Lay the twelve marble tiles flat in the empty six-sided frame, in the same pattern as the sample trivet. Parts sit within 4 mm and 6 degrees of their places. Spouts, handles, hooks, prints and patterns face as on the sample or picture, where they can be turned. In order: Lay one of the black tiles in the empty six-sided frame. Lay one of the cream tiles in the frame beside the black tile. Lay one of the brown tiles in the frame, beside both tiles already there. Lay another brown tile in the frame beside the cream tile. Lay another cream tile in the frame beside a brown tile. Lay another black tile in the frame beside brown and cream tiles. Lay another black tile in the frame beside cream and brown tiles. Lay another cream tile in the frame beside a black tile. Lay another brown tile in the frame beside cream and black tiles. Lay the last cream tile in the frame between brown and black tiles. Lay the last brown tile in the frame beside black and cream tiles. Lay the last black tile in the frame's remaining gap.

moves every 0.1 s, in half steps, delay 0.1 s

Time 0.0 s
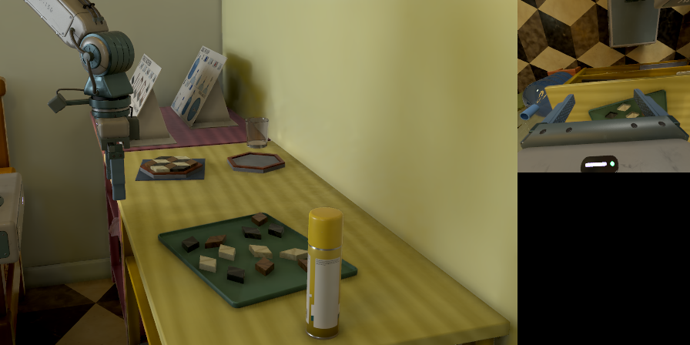C517 R437593524499600500470500595110e372489561

hold
B500500501
B500500505
B500500512
B500500519
B500500525
B500500530
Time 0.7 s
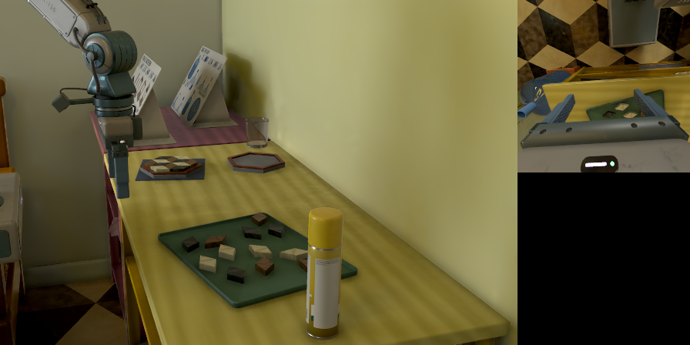C517 R439593528499600500467500594110e372489563

B500500535
R500500502 B500500540
B500500545
B500500550
B500500554
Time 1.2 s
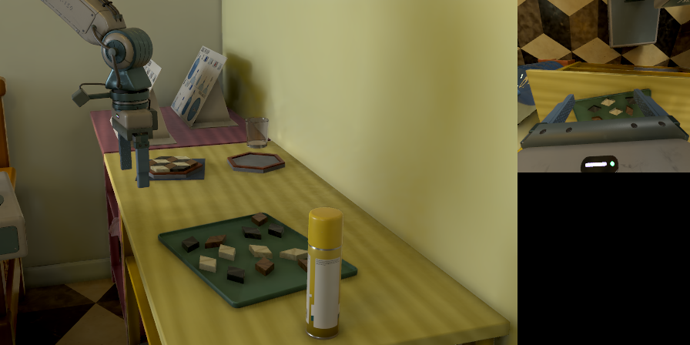C517 R443593544499600500454500589110e372489569

B500500559
B500500563
R502500502 B500500568
B500500572
B500500575
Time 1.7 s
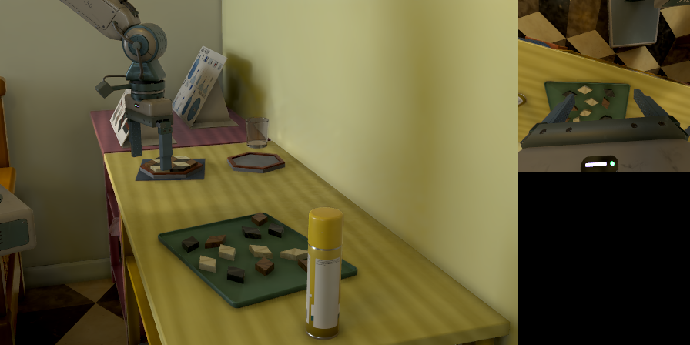C517 R446593570499600500435500576110e371489579

B500500578
B500500581
B500500584
B500500586
B500500588
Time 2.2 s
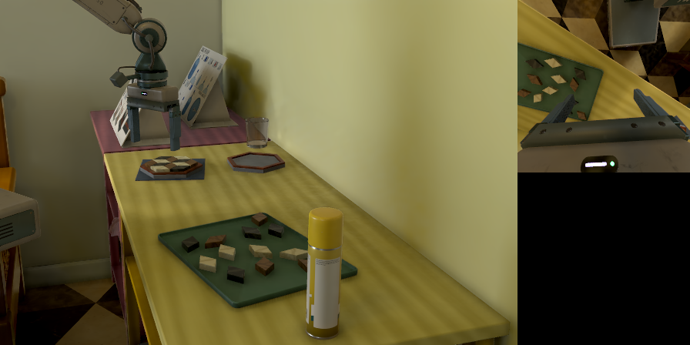C517 R441593604499600500416500554110e367489591

B500500589
B500500590
B500500590
B500500591
B500500590
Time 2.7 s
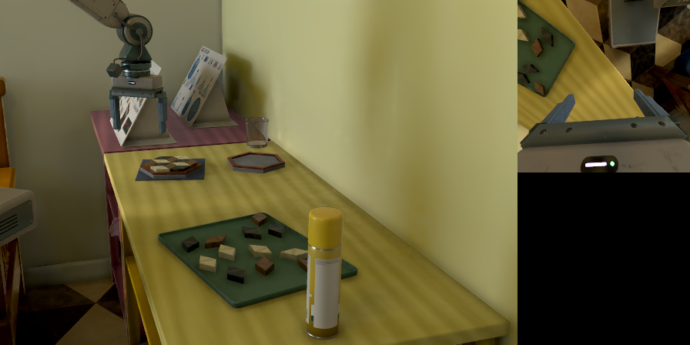C517 R422593640499600499402500522110e358489601

B500500590
B500500588
B500500587
B500500585
B500500584
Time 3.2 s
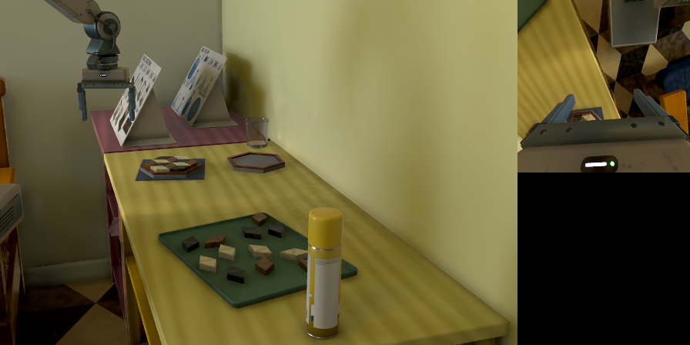C517 R395593665500600499401500490110e346489608

B500500581
B500500578
B500500574
B500500571
B500500567
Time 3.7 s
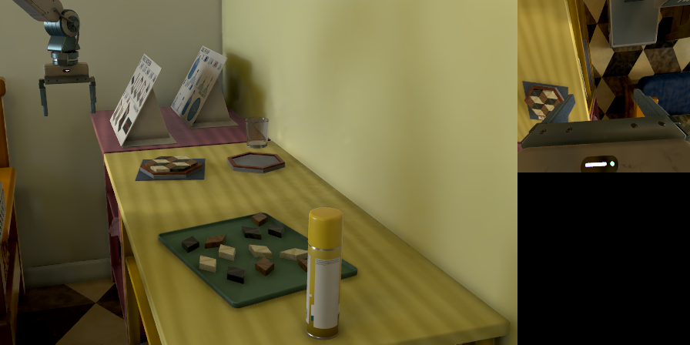C517 R369593679500600499406500465110e335489611

B500500563
B500500558
B500500553
B500500548
R502500498 B500500544
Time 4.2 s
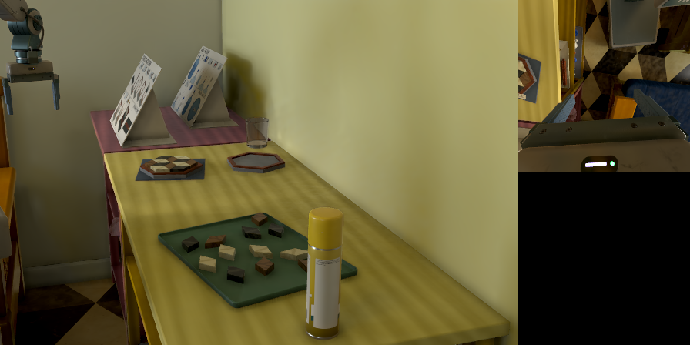C517 R344593684500600499416500446110e326489611

B500500539
B500500533
B500500527
B500500521
B500500516
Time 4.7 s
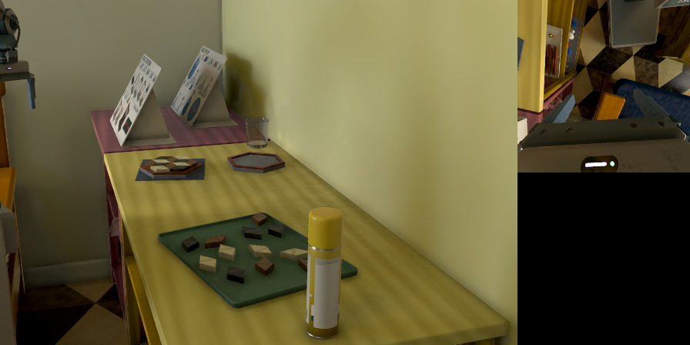C517 R329593685500600499424500435110e321489610

R502500500 B500500510
hold
hold
hold
hold
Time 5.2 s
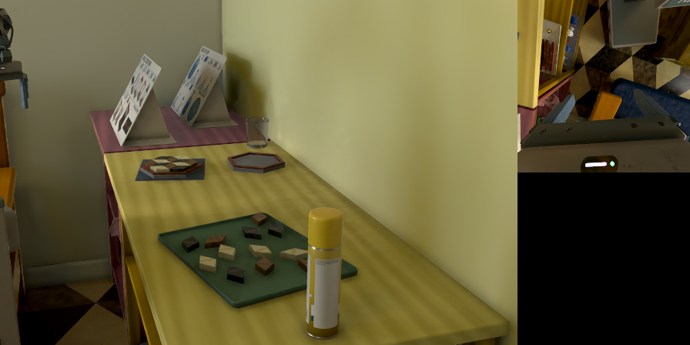C517 R327594685500600499425500434110e321489610

B501500496
B503500490
B505500483
B506500477
B508500472
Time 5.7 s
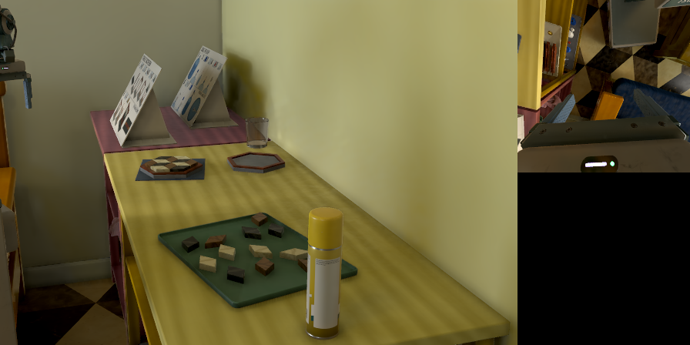C517 R331594686500600499423500437110e321489612

R502500500 B509500466
B511500461
B512499456
B514499452
R500500500 B515499447
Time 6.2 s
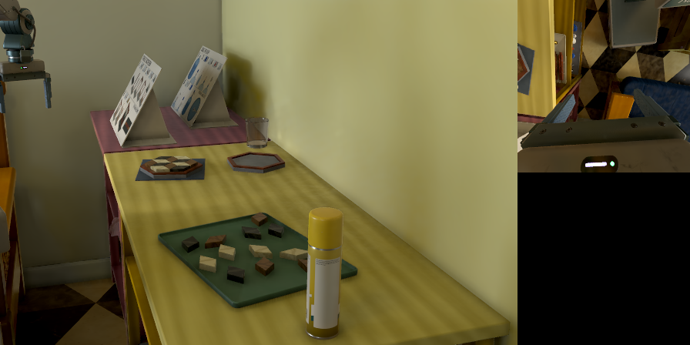C517 R345594690500600499414500449110e324489618

B516499444
B517499439
B518499434
B519499430
B521498427
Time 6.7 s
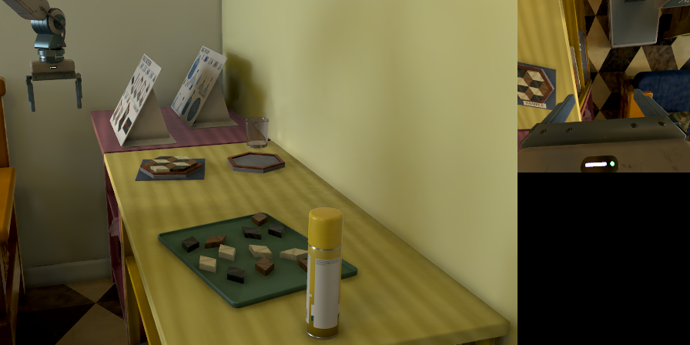C517 R366594691500600499405500470110e330489625

B522498424
R502500500 B522498421
B522498419
B523498417
R500500500 B524498415
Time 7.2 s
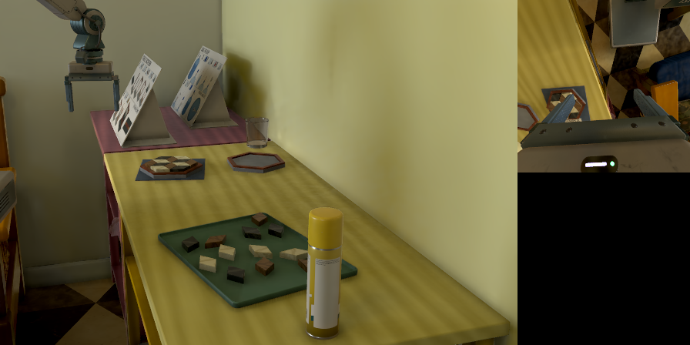C517 R393593685500600499400500498110e339489633

B525498413
B525498412
B525498411
B525497411
B525497411
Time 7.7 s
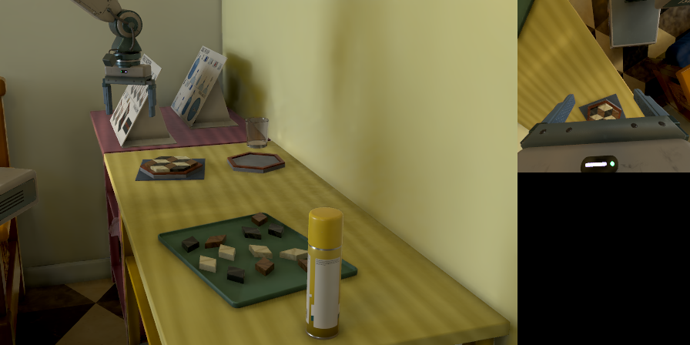C517 R422593667499600500406500534110e352489637

B525497413
B524497415
B524497415
B524497416
B524498418
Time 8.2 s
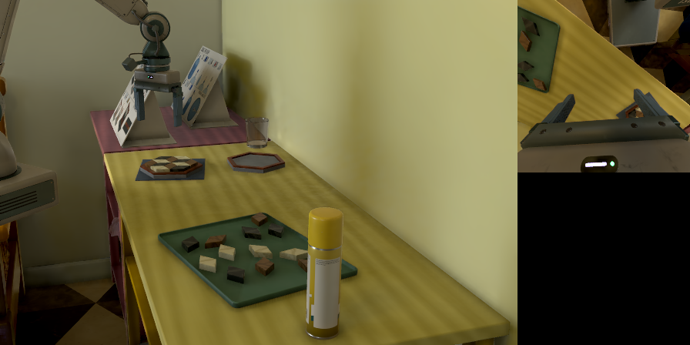C517 R442594644499600500421500562110e366489638

B523498420
B522498422
B521498424
B520498428
B519498431
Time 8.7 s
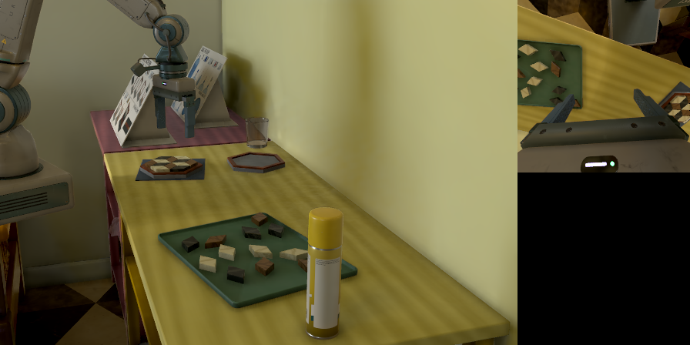C517 R451594622499600500439500579110e377489635

B518498434
B517498438
B516498443
R500500502 B514498448
B513498453
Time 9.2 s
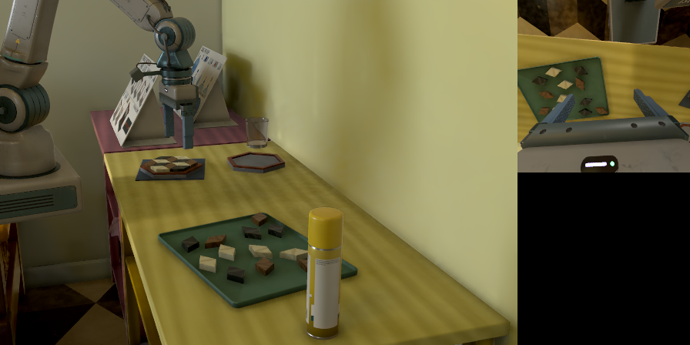C517 R455594602499600500458500591110e385489630

B512498457
B510498462
B509498467
B507498472
B506498477
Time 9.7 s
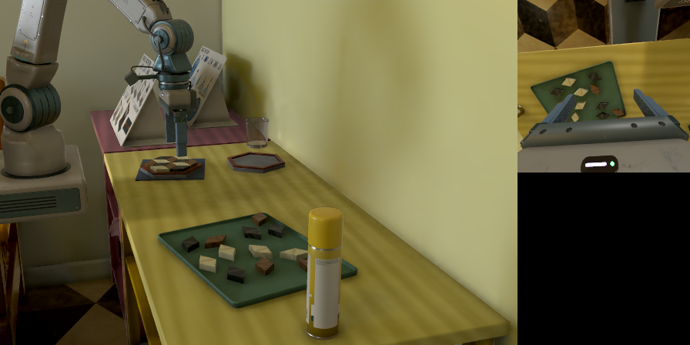C517 R455594589499600500471500596110e390489626

B504498484
R500500502 B503498488
hold
hold
hold
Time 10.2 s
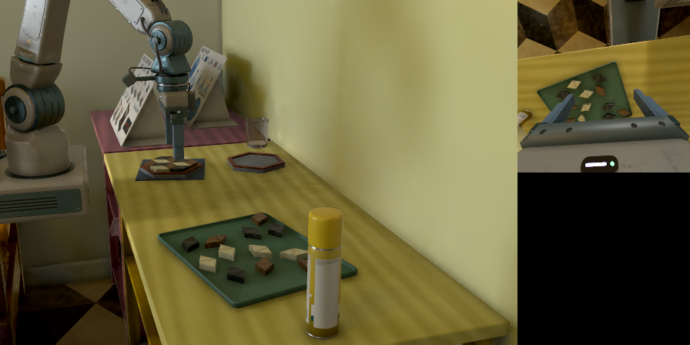C517 R455594586499600500474500597110e391489626

hold
hold
R508504491500506500500 B500500500
R516510481500512498460
R529522465501520496460
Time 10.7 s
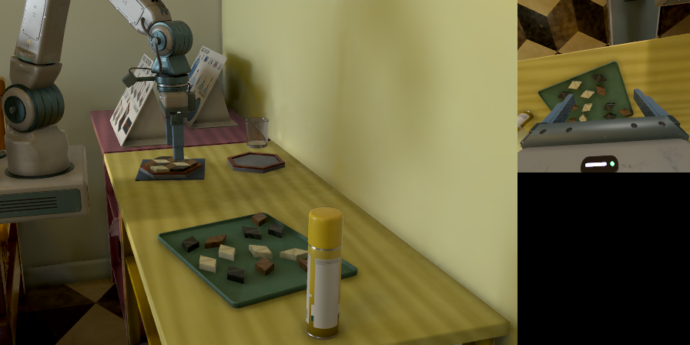C517 R457595584500600500480500598092e393489624

R540530453501526494460
R551540439501530494469
R559546430501530494500
R561552427499530494500
R561556428499530494500
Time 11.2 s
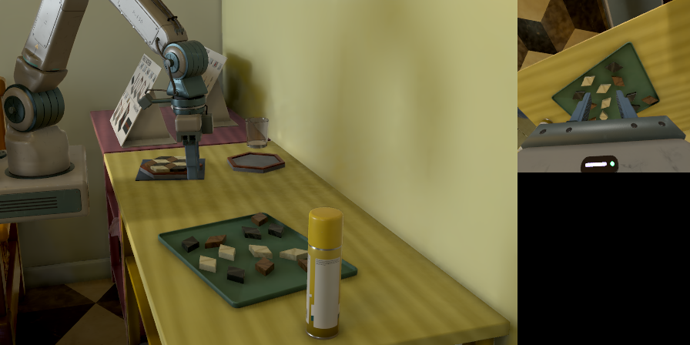C517 R469605569505600501503499600045e408498614

R559560430499530494500
R556562432499532494500
R554568435497532493500
R549572440497530493500
R540572451497530493500
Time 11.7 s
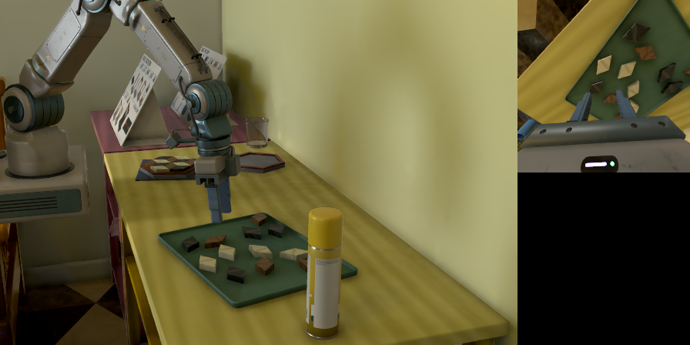C517 R485624550509600497533500594045e424515602

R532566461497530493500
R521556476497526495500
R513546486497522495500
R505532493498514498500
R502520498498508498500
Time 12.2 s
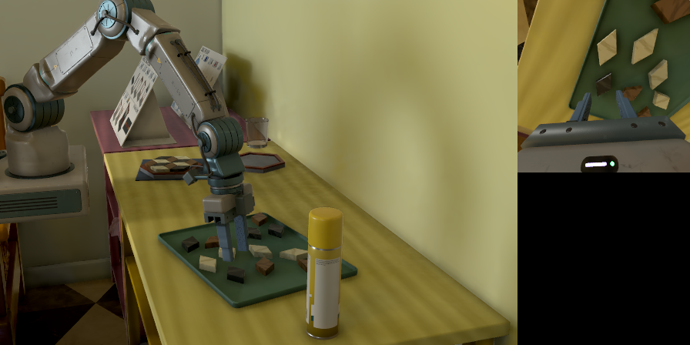C517 R489636545512599493551500586045e431525599

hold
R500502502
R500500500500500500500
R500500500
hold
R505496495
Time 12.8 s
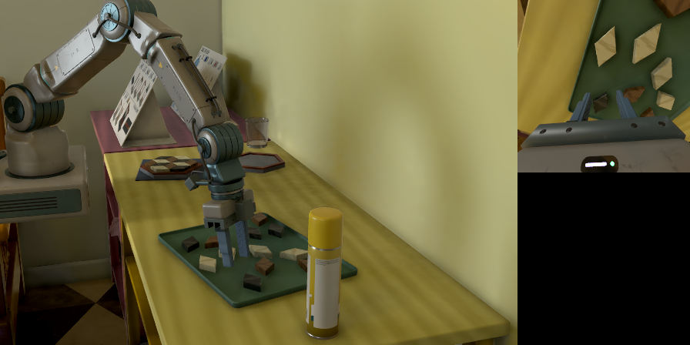C517 R489638545512599493552500585045e432526599

R513494486
R525496474
R533502466
R531510469500502500500
R523518478
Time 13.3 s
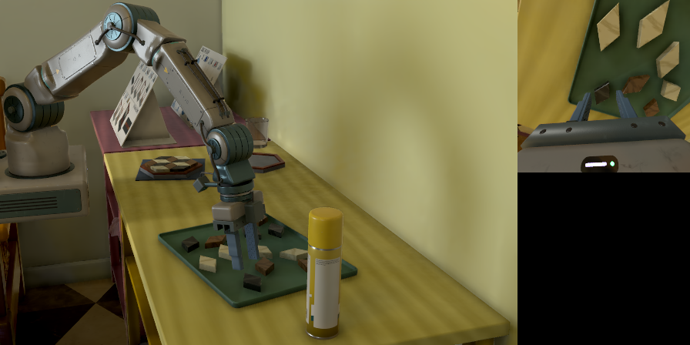C517 R496638538512599493553500585045e435533595

R513516488
R505512495
R500506498
hold
hold
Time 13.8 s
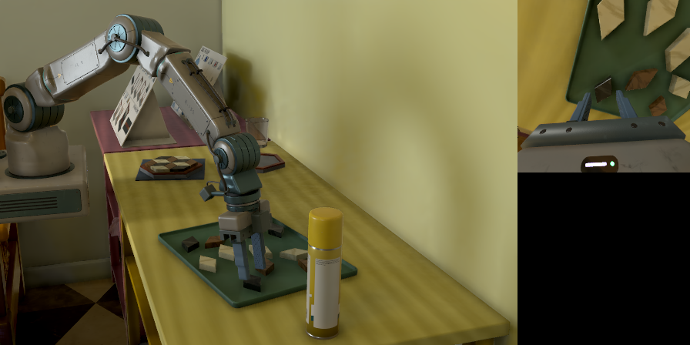C517 R497641537512599493553500585045e436536594

hold
R500502500
R500506500
R500510500
R500512500
R500512500
R500512500
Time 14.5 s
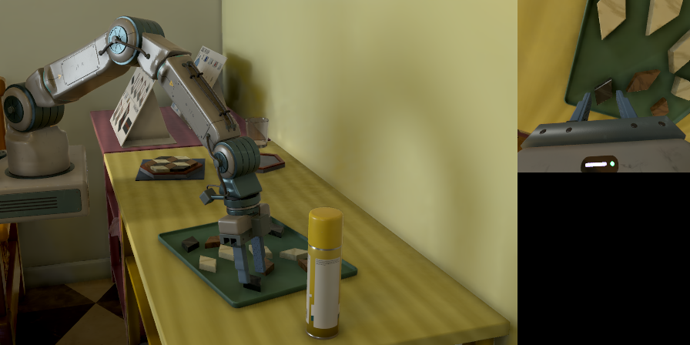C517 R497643537512599493553500585045e437537594

R500510500
R500506500
R500502500
R500500500500498500460
R500500500500498500460
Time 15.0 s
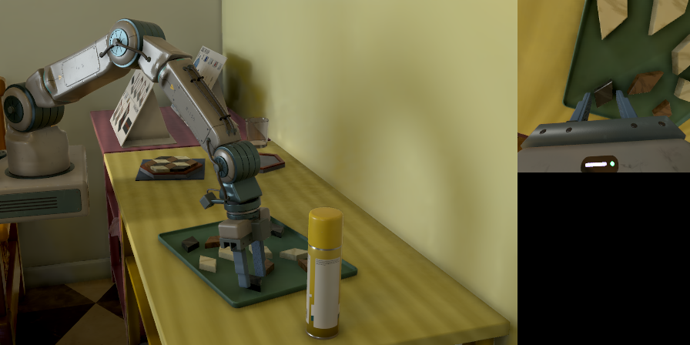C517 R497644537512599493552500585033e437538593

R500500500500500500467
hold
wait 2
R500488502
R499474506
R501460527
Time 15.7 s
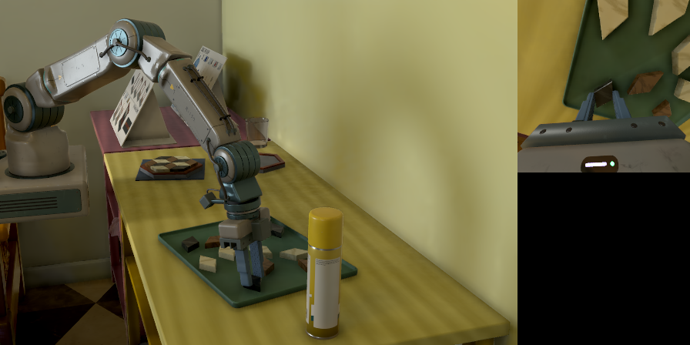C517 R497643537512599493552500585032e436537594

R501456555500498500500
R503464586
R504476605502496502500
R506488615502496502500
R505492617500496500500
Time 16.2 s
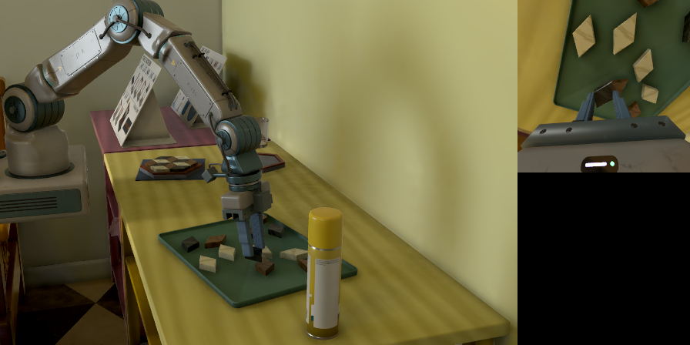C517 R498635556512599493550500586032e435524608

R503496617500496500500
R503498617500496500500
R506500615502496500500
R505500617502494500500
R503500617
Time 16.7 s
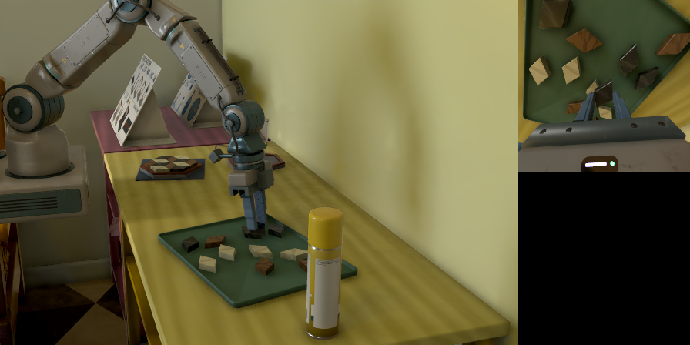C517 R499634590512599494547500588032e434516625

R503500617500496500500
R505500617500496500500
R505500617500496500500
R505498617500496500500
R504498615502496500500
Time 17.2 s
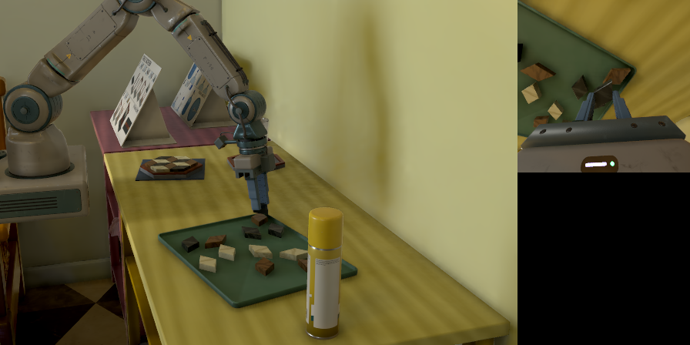C517 R501634617513599494544500590032e433514643

R504500615502494500500
R506500615
R505500617500496500500
R503500617500496500500
R503500617500496500500
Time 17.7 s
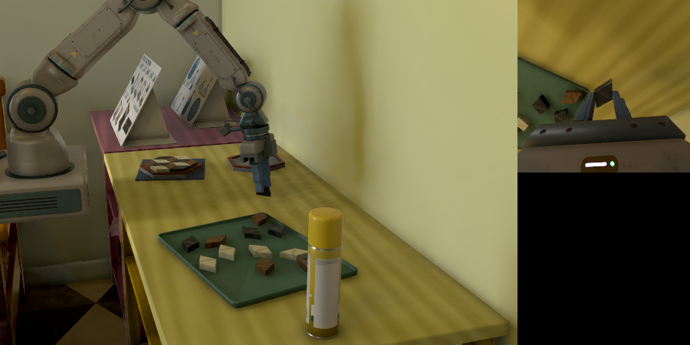C517 R502634648513599495540500591032e431514659

R505498617500496500500
R505500617500494500500
R504500615
R504500615502496500500
R503500617502496500500
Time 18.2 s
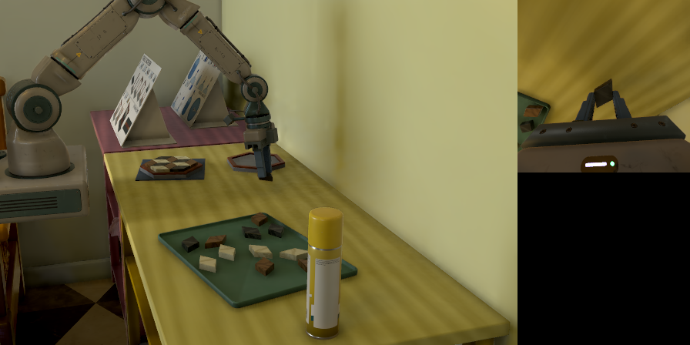C517 R503634682513599495537500593032e429519675

R505500617500496500500
R505500617500496500500
R504498615500496498500
R504498615500496498500
R504498615500496500500
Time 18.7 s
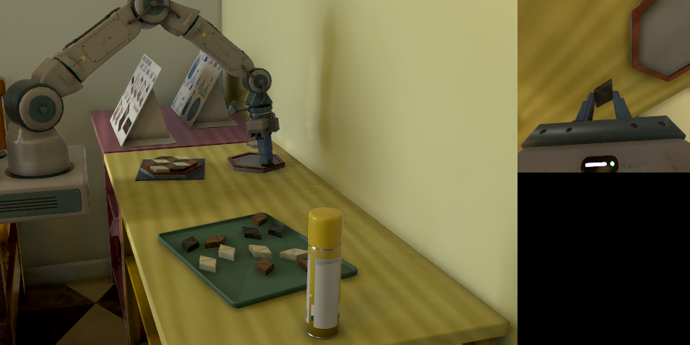C517 R505634709513599495534500594032e427528690

R506500615502494500500
R506502615
R504504613500496500500
R504506605500496500500
R504508591500496498500
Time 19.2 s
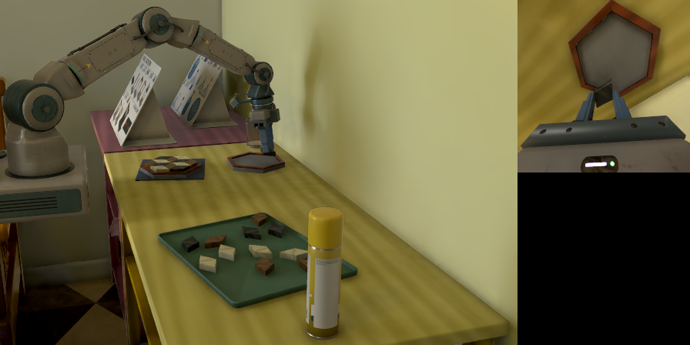C517 R506634739513599495530501595032e428545701

R504510570502496498500
R502514553502496500500
R502514531
R501512516
R501506506
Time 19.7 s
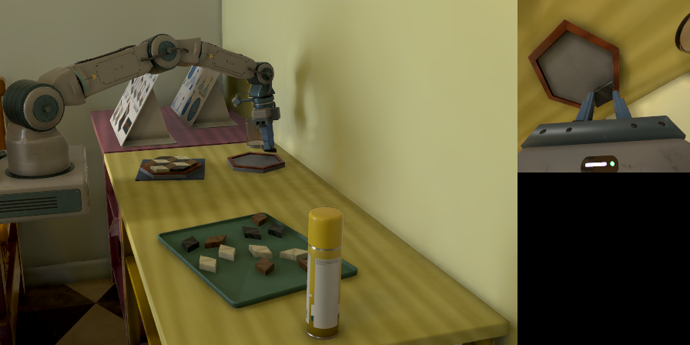C517 R507638754513599496527500596032e430559705

hold
R500500498
hold
hold
R500504498
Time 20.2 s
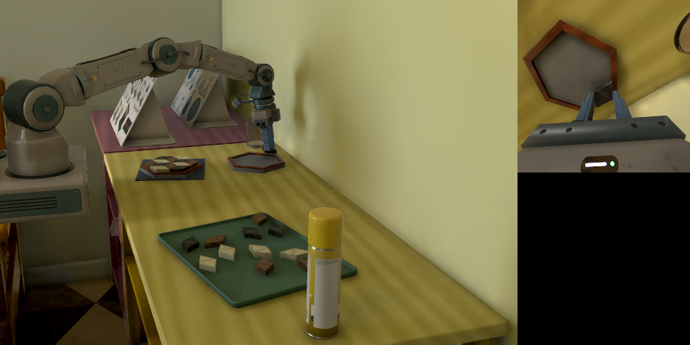C517 R507638754513599497527500596032e431559705

R502508498498500500500
R502512498
R500512498
R500510498
R500510500
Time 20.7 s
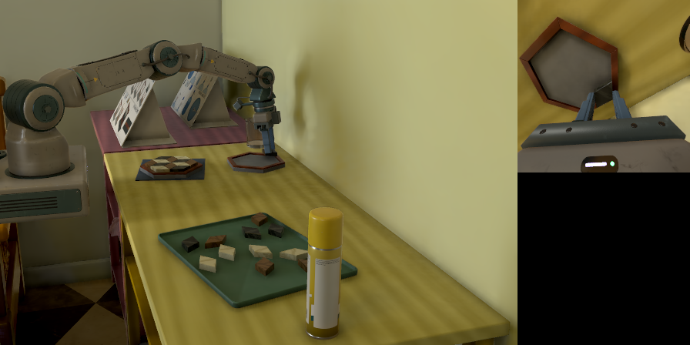C517 R507641754513599496527501596032e431561705

R500512500
R500508500500500500510
R500504500500500500506
hold
hold
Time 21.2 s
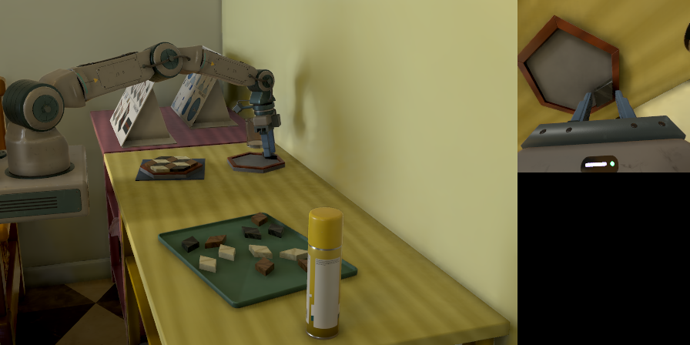C517 R507643754513599496527500596038e431563705

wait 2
R498486498500502500500
R500474492500506500507
R498464469502510500500
R498468438502514502500
R496472409502516502500
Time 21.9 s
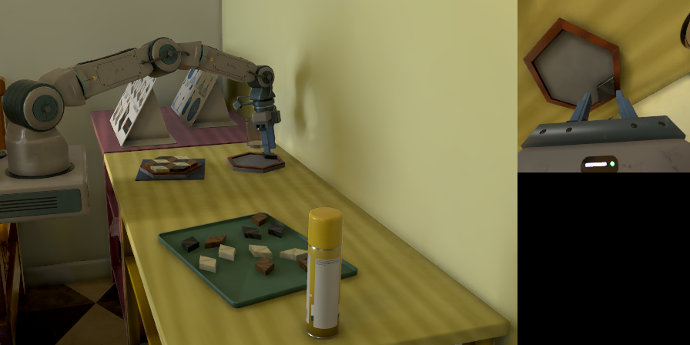C517 R507638750513599496532500595045e430552703

R497484391500518502500e487416471
R496490385500518502500e490428467
R495496383499518504500e493438462
R495498383501516504500
R497498383502516502500
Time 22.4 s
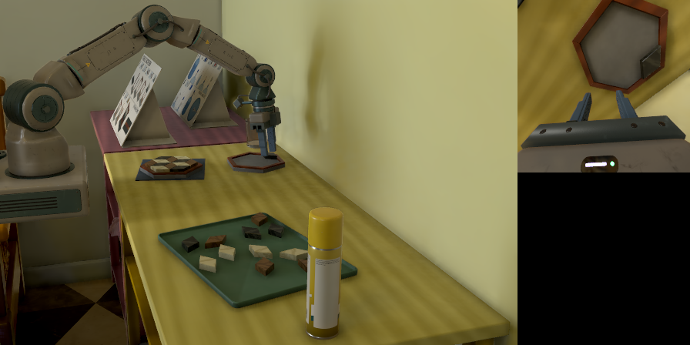C517 R506634718510599495548500588045e428533694

R497500383500516502500
R497500383500516502500
R496500385502516502500
R496500385502518502500
R496500385502518502500
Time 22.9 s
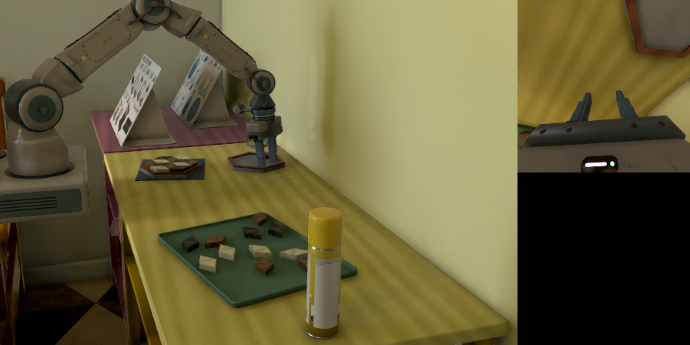C517 R505634691508600495559500581045e430524681

R497500383502516502500
R497500383502516502500
R495500383500518502500
R496500385500518502500
R496500385502516502500
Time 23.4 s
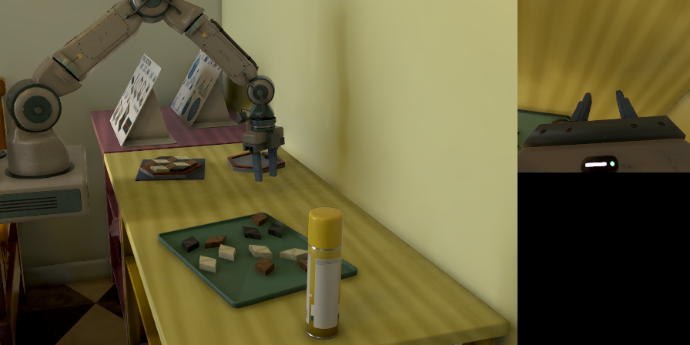C517 R503634660505600495571500570045e433519667

R497500383502516502500
R497500383502516502500
R496500385502516502500
R496500385502518500500
R497500383502518500500
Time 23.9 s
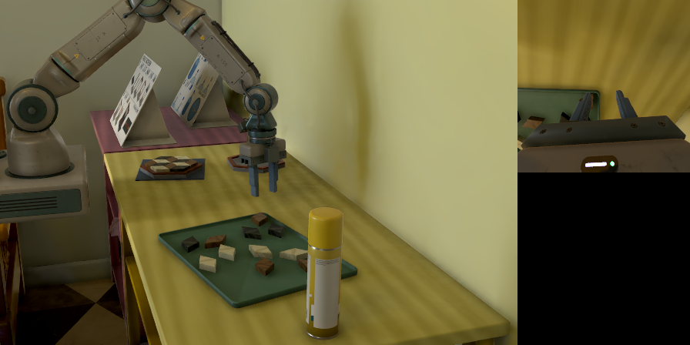C517 R502635630502600496581500559045e437518651

R497500383502516500500
R496500385502516502500
R496500385502516502500
R496502385502516500500
R496506387502516500500
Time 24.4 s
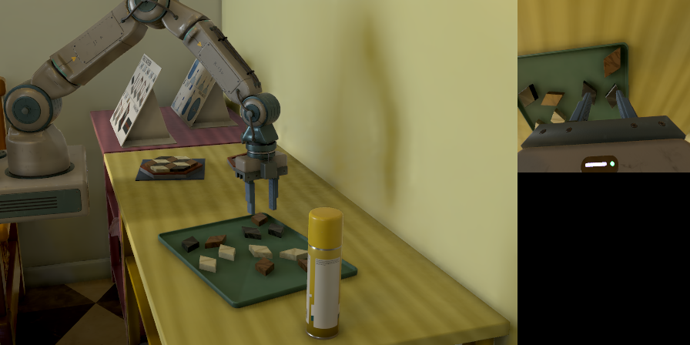C517 R501635600501600498589500546045e440522634

R496510397502518500500
R499514412502516500500
R498518430500514500500
R498520449500512500500
R500518471500508500500
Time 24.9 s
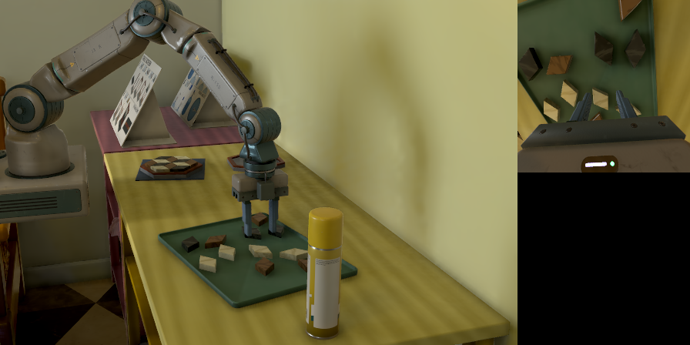C517 R500638576500600500594500533045e443529621

R500516488500504500500
R500508498500502500500
R500502500
hold
hold
R500506500
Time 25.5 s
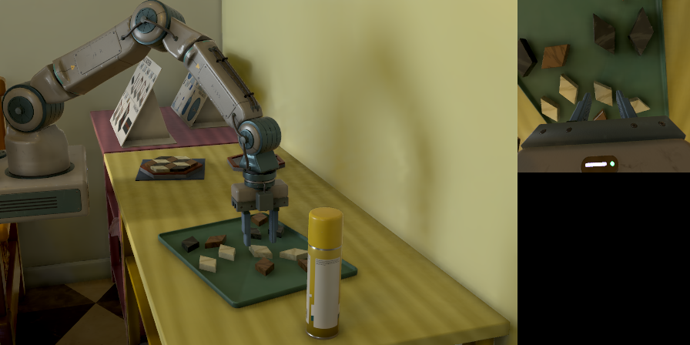C517 R500641574500600500595500530045e444531620

R500514500
R500518500
R500516500
R498510500
R500506500
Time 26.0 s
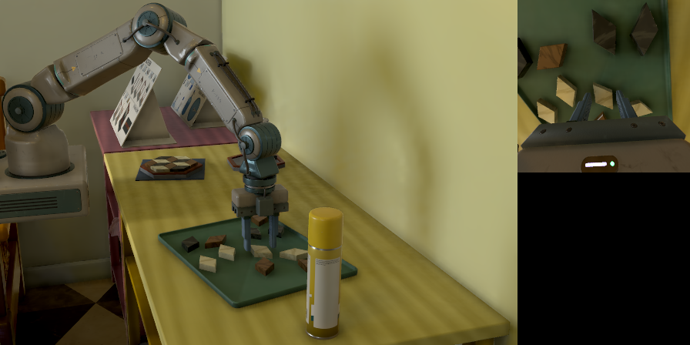C517 R500644574500600500595500530045e445533619

hold
hold
R500500500500500500460
R500500500500500500460
R500500500500500500467
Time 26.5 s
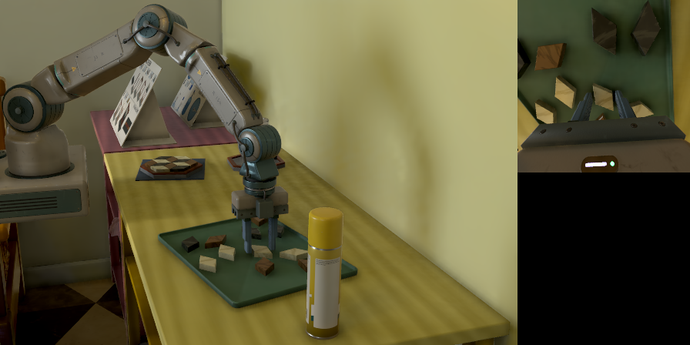C517 R500645574500600500595500530032e445533619

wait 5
R500488500
R499474506
R499460526500494500500
R497458555500486500500e486464542
R498466583500476500500
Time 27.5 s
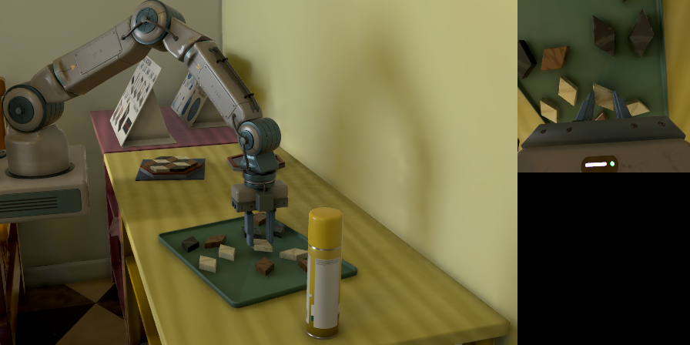C517 R500639577500600500595500532032e443528624

R498476604500468502500
R498486614500464502500
R497492616500464500500
R497498616500464500500
R498498614500464500500
